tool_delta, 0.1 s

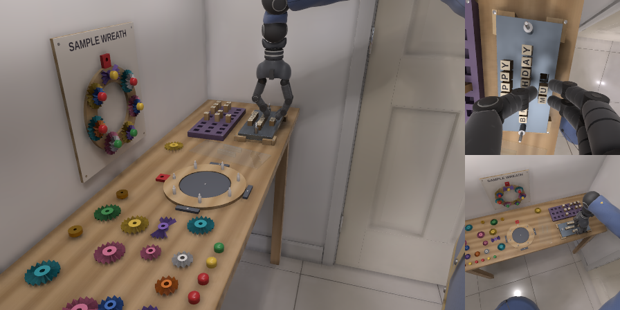R 136 413 1154, 3 100 0, 97 -3 -25, 16, tips 0 -20 176, 15 19 178, -15 20 179. Base. Camera 478, 0 45 89, 100 0 0

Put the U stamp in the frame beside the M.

R508483487500500501501t500500500i500500500m500500500 B500500500
